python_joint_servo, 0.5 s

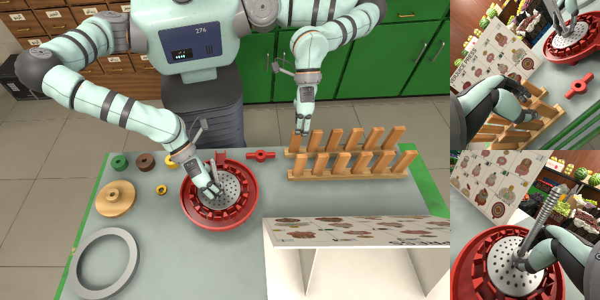R joints 111 46 -105 102 -133 41 -83, 555 5 87, -5 41 -91, 100 9 -1, 22, tips 13 22 104, 20 57 105, 5 57 105. L joints 55 86 -34 134 93 -87 81, 449 250 142, 0 0 -100, -99 17 0, 25, tips 12 -21 105, 20 -58 105, 5 -58 105. Torso joints 218. Base. Camera 892 25 686, -60 2 -80, 15 98 -8
right.servo_j([1.929, 0.805, -1.841, 1.781, -2.323, 0.716, -1.456])
right.gripper.move(0.022)
right.move_thumb(0.013, 0.022, 0.104)
right.move_index(0.020, 0.057, 0.105)
right.move_middle(0.005, 0.057, 0.105)
left.servo_j([0.952, 1.497, -0.586, 2.335, 1.616, -1.518, 1.411])
left.gripper.move(0.025)
left.move_thumb(0.012, -0.021, 0.105)
left.move_index(0.020, -0.058, 0.105)
left.move_middle(0.005, -0.058, 0.105)
torso.move(0.218)
base.move(0.000, 0.000, 0.000)

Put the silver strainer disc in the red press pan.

right.servo_j([1.882, 0.786, -1.840, 1.766, -2.385, 0.712, -1.423])
right.gripper.move(0.007)
right.move_thumb(0.015, 0.035, 0.101)
right.move_index(0.019, 0.049, 0.103)
right.move_middle(0.005, 0.049, 0.102)
left.servo_j([0.951, 1.495, -0.587, 2.334, 1.615, -1.518, 1.410])
left.move_thumb(0.012, -0.020, 0.105)
left.move_middle(0.005, -0.058, 0.106)
